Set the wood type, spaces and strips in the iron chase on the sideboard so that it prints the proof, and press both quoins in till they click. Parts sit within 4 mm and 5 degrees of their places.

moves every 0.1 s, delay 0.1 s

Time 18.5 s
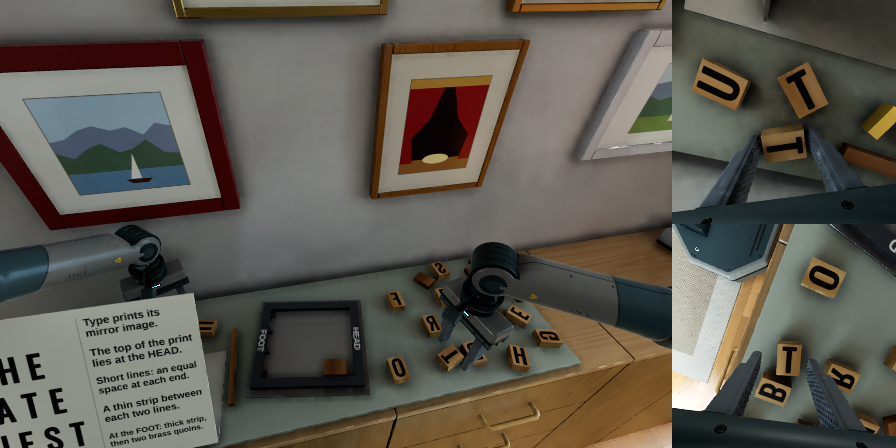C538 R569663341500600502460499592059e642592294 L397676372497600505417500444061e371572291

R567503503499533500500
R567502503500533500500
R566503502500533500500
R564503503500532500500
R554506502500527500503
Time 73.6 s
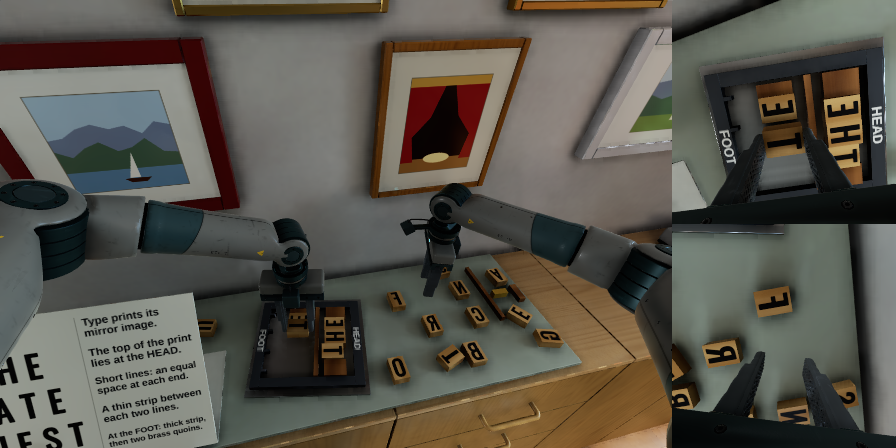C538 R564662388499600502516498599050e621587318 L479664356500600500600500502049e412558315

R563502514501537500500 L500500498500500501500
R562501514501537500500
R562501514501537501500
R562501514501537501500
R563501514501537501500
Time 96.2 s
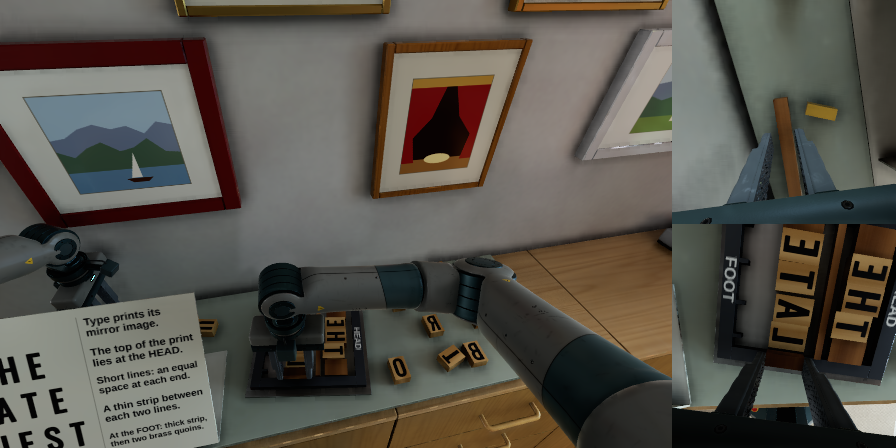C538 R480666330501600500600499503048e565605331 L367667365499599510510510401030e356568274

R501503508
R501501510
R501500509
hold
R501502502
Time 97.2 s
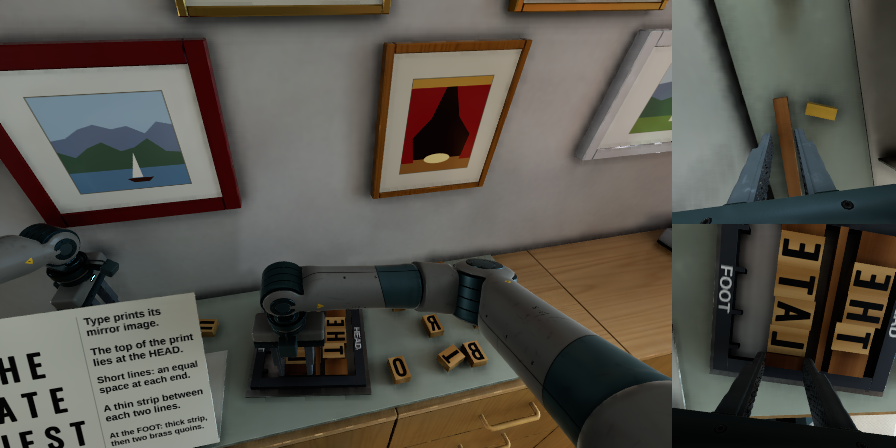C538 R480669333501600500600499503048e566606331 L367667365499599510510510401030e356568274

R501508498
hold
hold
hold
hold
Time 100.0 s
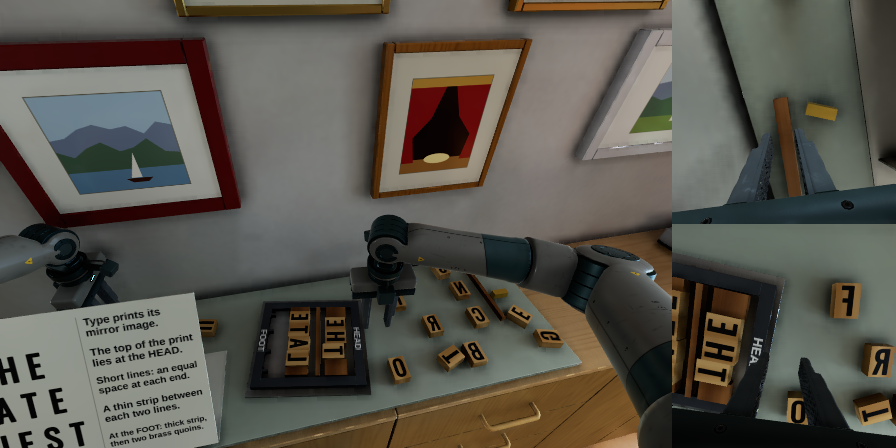C538 R531662361500600502599500510040e613591322 L366667365499599510510510401030e356568274

R577502539502497500500e529485486
R577502540502497500494
R577502540502497500500
R577502540501497500497
R577502540502496500500
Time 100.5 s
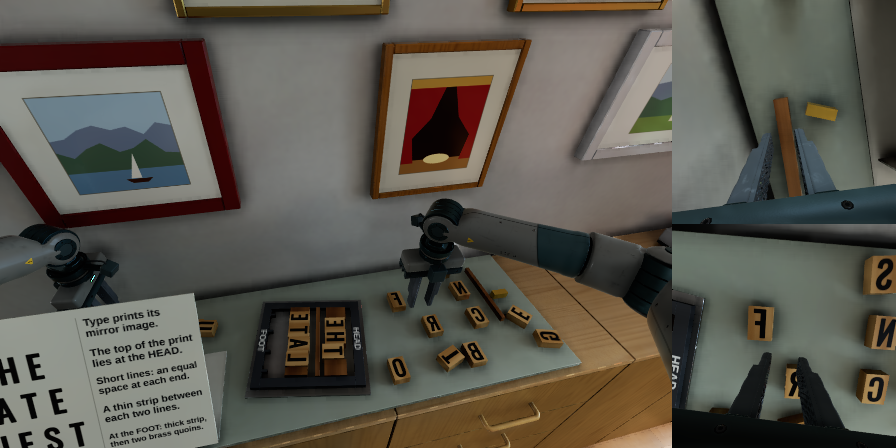C538 R560663377499600504599500514031e628585314 L366667365499599510510510401030e356569274

R576502540502497500497
R577502539502497500500
R575502538502497500497
R574501537502497499500
R562505531502497499497
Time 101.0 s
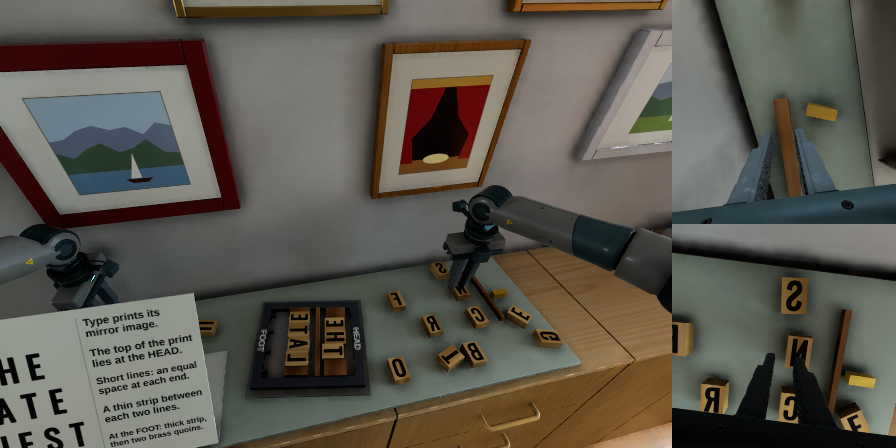C538 R589664392498600505598501519025e633582311 L366667365499599510510510401030e356568274

R544511522
R525513512
R511511505
hold
hold
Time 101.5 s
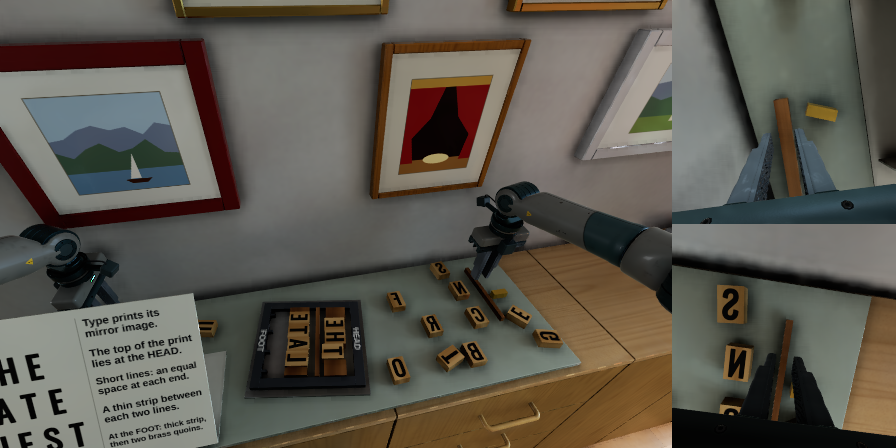C538 R603667400499600506598500521022e632582311 L366667365499599510510510401030e356568274

hold
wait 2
R499500498
R498500498
hold
hold
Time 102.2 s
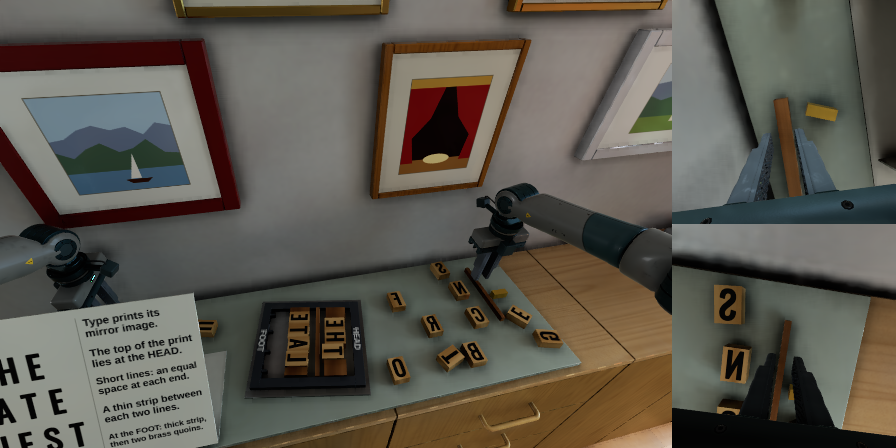C538 R603667400499600506598499521022e632583311 L366667365499599510510510401030e356568274

hold
hold
R499508499
R499515499500500501500
R499522499
R500522499
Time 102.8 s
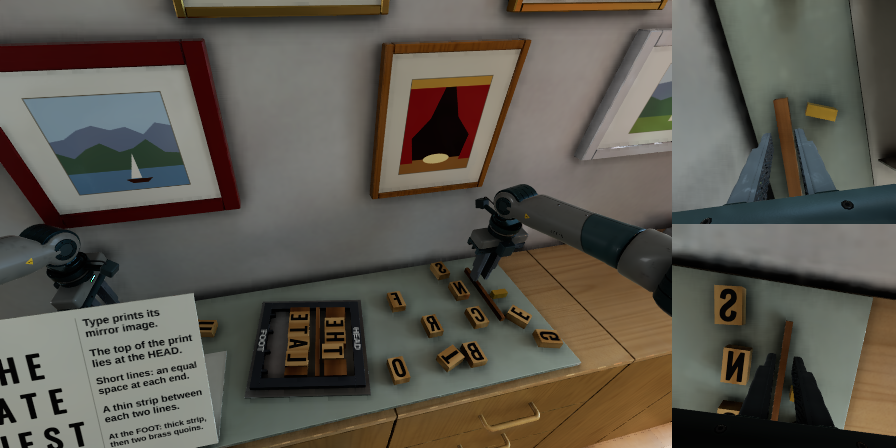C538 R603669400499600506598500521022e631583312 L366667365499599510510510401030e356568274

R500517499
hold
hold
hold
hold
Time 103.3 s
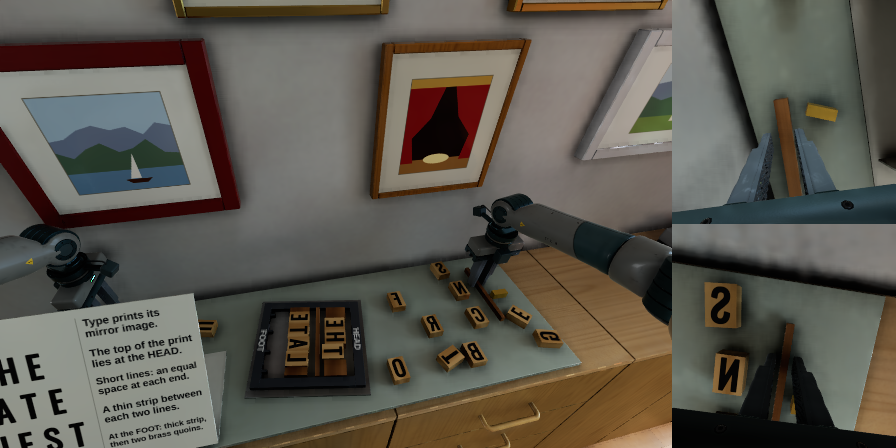C538 R603675400498600506598500521022e629586312 L366667365499599510510510401030e356568274

R500500498500500500478
hold
hold
hold
R500498498
R500491498
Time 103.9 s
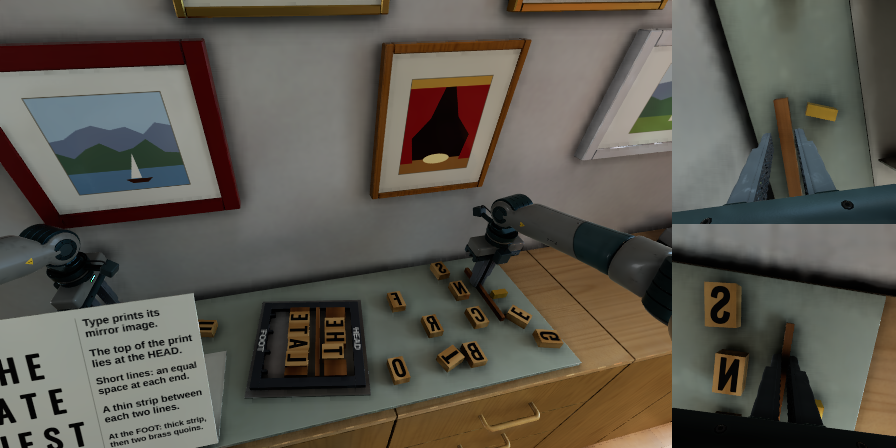C538 R603675400498600506598501521008e629586312 L366667365499599510510510401030e356568274

R499481497
R491468494
R481459490
R467465486500501500500
R455478483500502500500
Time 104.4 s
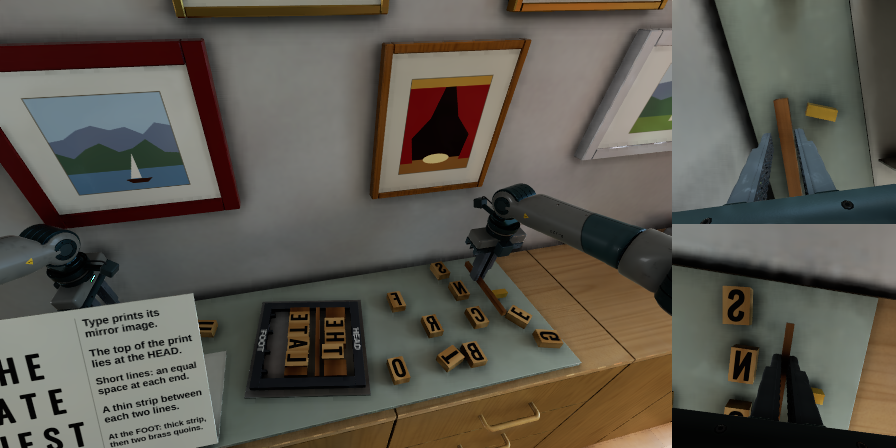C538 R598664398499600506598500521008e632582311 L366667365499599510510510401030e356568274

R445491483500502500500
R441498483500502500500e471508523
R439500483501502500500
R440500482501503500500
R440499482
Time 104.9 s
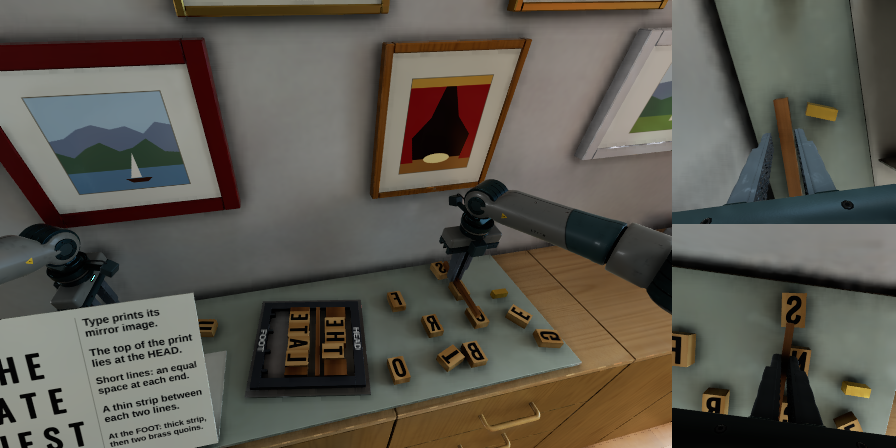C538 R579662393499600507598500518008e630582313 L366667365499599510510510401030e356568274

R440500481500503500500
R440500482
R440500482500502500500
R440500482501502500500
R440500482501502501500
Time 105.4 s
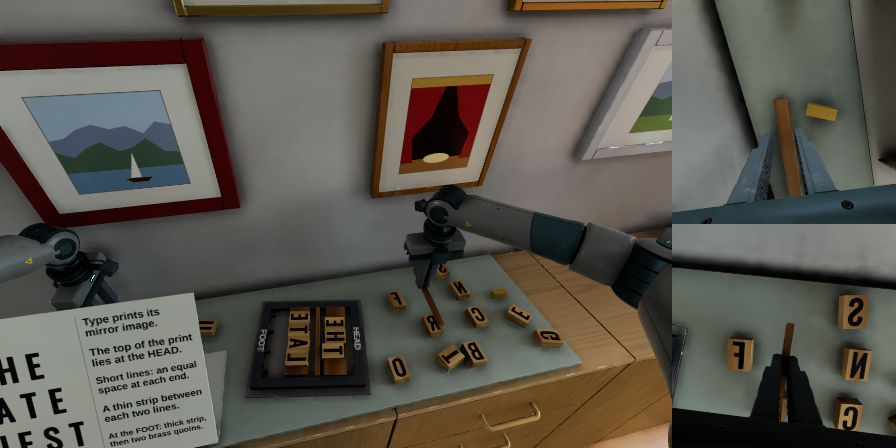C538 R554661386500600508599499515008e620585320 L366667365499599510510510401030e356568274

R440500482501503501500
R440500482
R439500482500502500500
R440500482500502500500
R440500482501502500500
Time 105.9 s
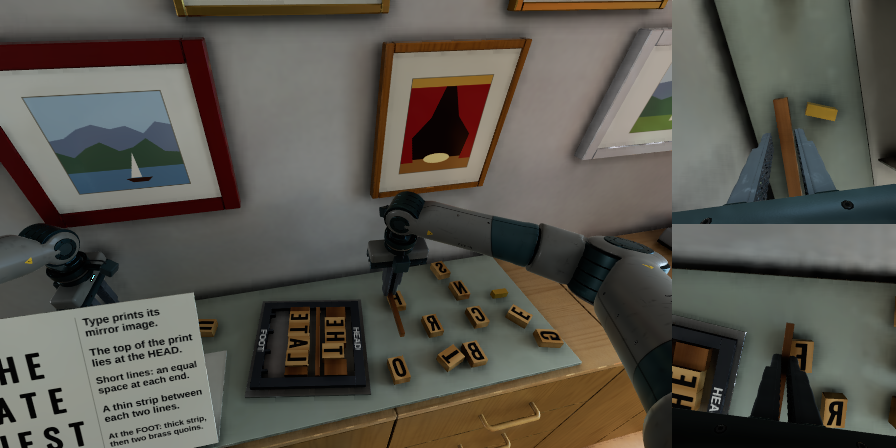C538 R533661381499600508599500512008e610589326 L366667365499599510510510401030e356568274

R440500482501503500500e444508520
R440500482
R440500482501502501500
R440500482501502501500
R441500482501502501500
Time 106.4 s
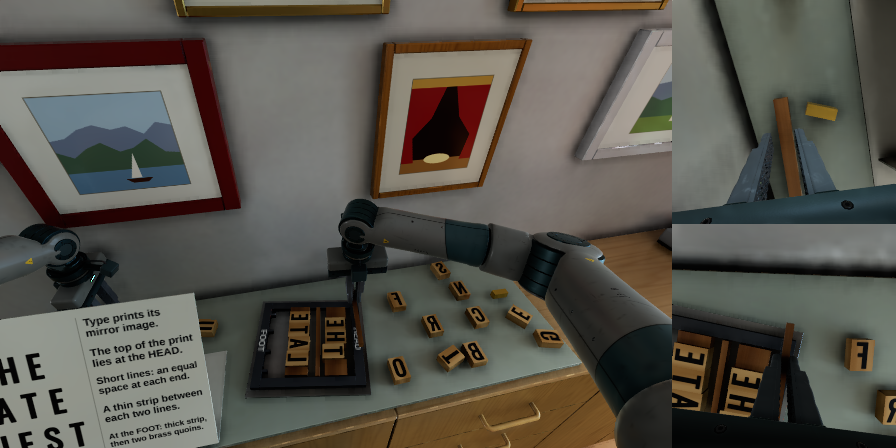C538 R511661375500600509600499509008e593592332 L366667365499599510510510401030e356568274

R441500482501503500500
R441500482
R440500481500503500500
R440500482
R440500482501502501500
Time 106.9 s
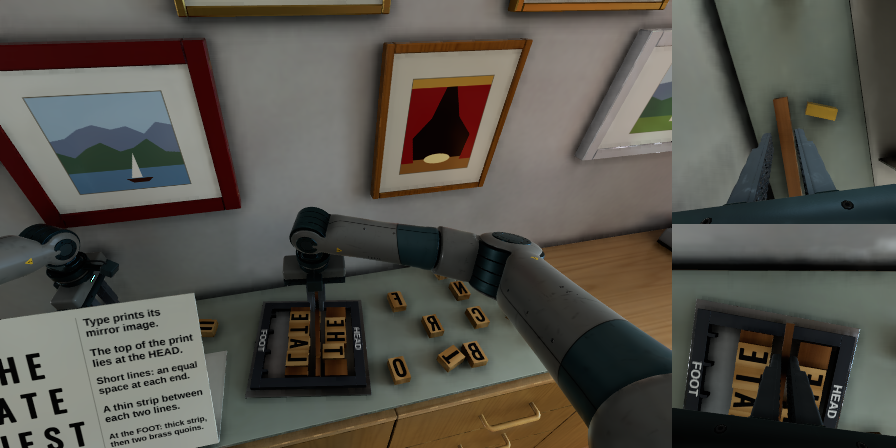C538 R488661368500600510600499505008e573594335 L367667365499599510510510401030e356568274

R443501483501502501500
R455506485
R469512489
R484512493
hold
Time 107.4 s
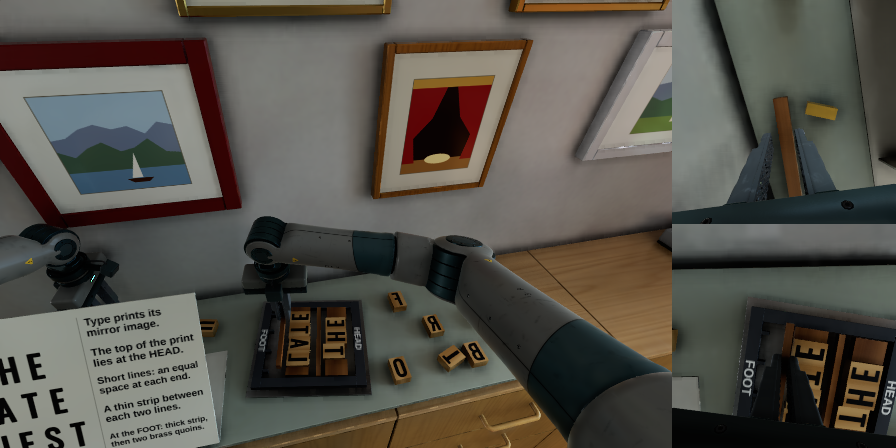C538 R469664363500599510600500503008e554597335 L367667365499599510510510401030e357568274

hold
hold
hold
R501500498500501500500
hold
hold
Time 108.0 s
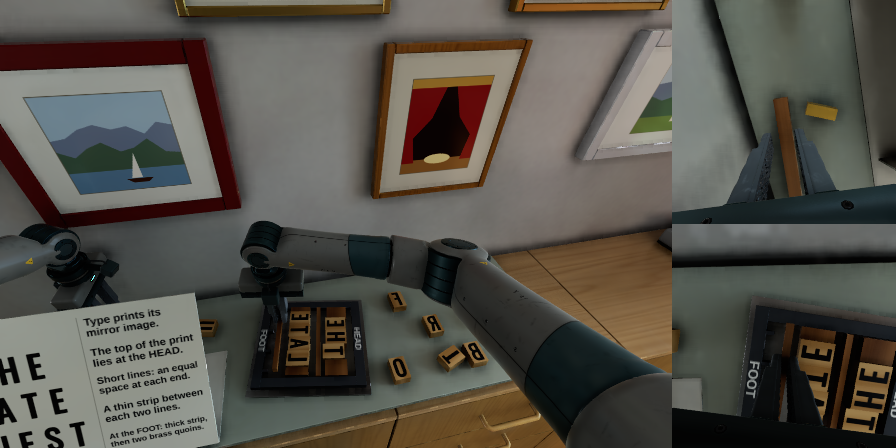C538 R468665363500599511600500503008e553597335 L367667365499599510510510401030e356568274

hold
R502504491
R503508485
R503514484
R503517489
R502514492
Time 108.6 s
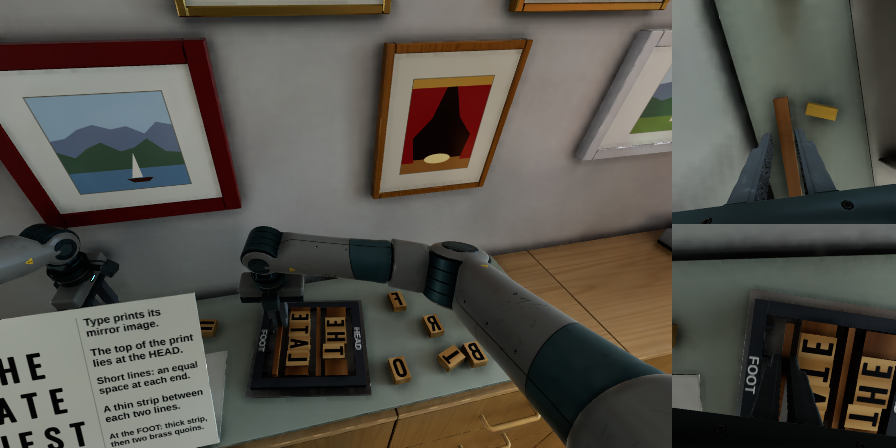C538 R469667360500599511600500502008e554599334 L367667365499599510510510401030e356568274

R502510492
hold
hold
R501503497500499500500
R501505498499499500500
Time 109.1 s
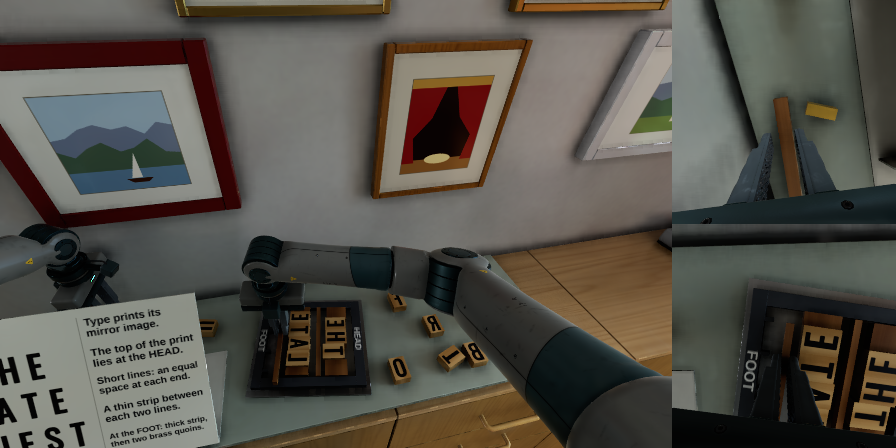C538 R469670358500600510600500502008e554601333 L367667365499599510510510401030e356568274

R501507499
R502508499498500500500
R502509500
R502509501499500500500
hold
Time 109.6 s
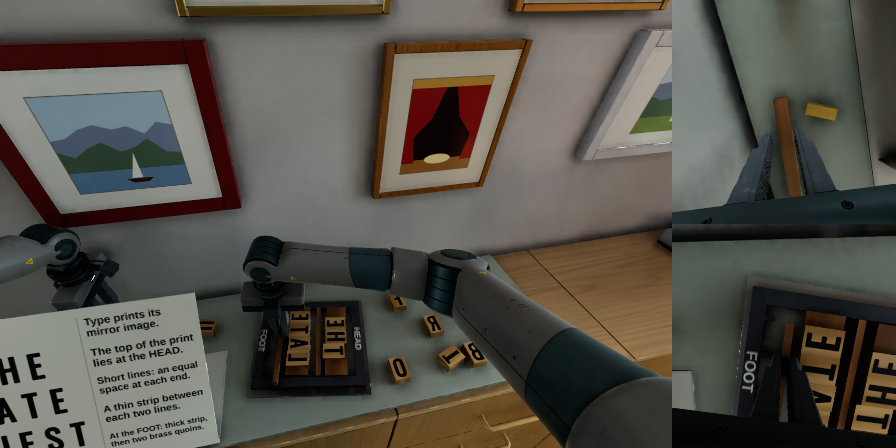C538 R469672358500600506600500503008e554602333 L367667365499599510510510401030e356568274

hold
hold
hold
R502500499500500500500
hold
hold
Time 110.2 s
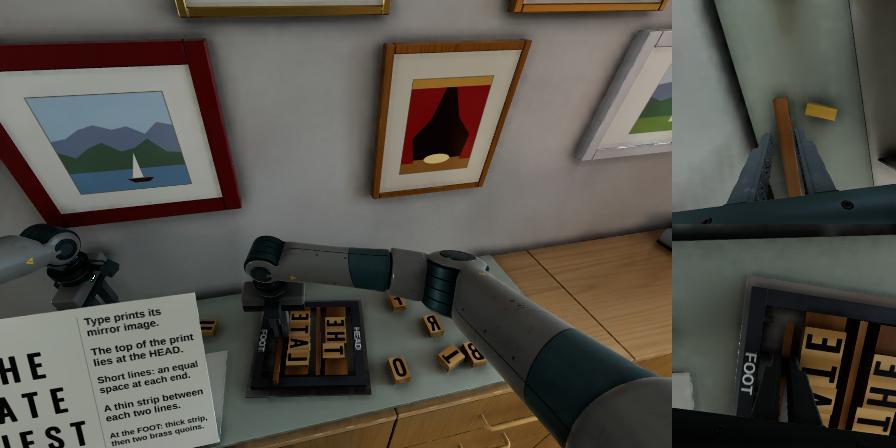C538 R469673359500600506600500503008e553602333 L367667365499599510510510401030e356568274

hold
R502500498
hold
hold
hold
R501500498500500500510
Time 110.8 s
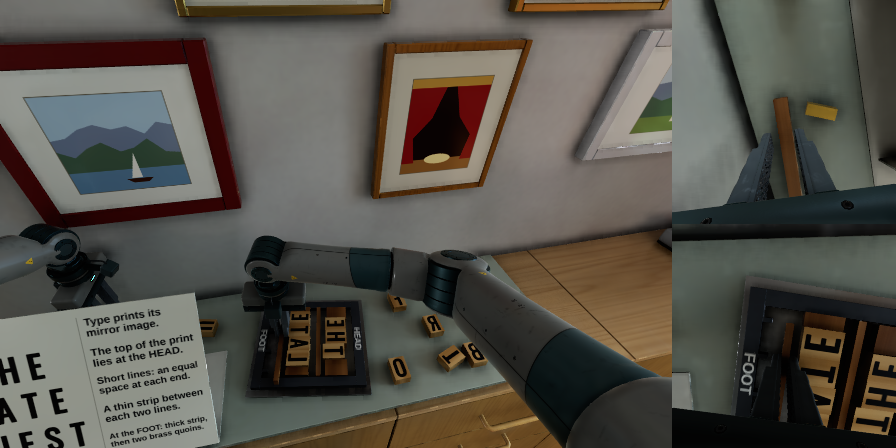C538 R469673358500600506600500503008e554602333 L367667365499599510510510401030e356568274

R501500498500500500505
R501499499 L501501498
R501494499 L498504498
R500489499 L495509497
R499486497 L494515497
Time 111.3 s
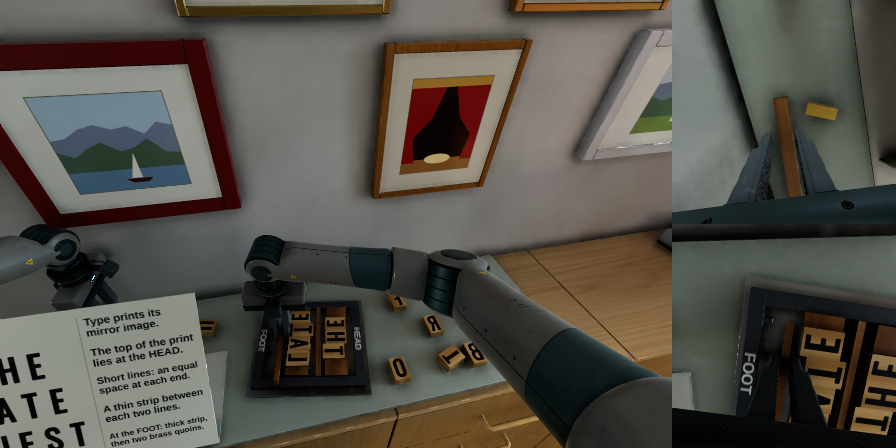C538 R469672359500600506600500503013e554602333 L366668365499599510510510401030e356568274

R497486495 L496519497
R494490491 L498519498
R491495488 L500517497
R490498485 L501509496499500500500
R490500485500500500487 L501503493497500500500
